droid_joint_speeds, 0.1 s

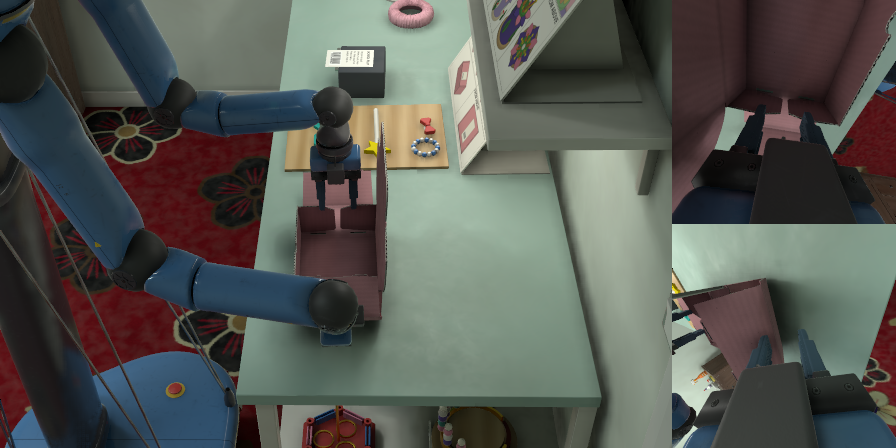R joints 15 16 78 34 -102 -12, 512 -203 75, -2 58 -82, 2 -82 -58, 40. L joints -13 13 90 0 -102 -75, 505 116 82, 1 0 -100, -100 -3 -1, 51. Torso joints 770. Base. Camera 580 -1298 1279, -4 75 -66, 100 3 -3

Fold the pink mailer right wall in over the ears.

[-0.09, -0.03, 0.07, 0.01, 0.02, 0.10, 0.57, 0.00, 0.00, 0.00, 0.00, 0.00, 0.00, 0.45, 0.000, 0.000, 0.000, 0.00]
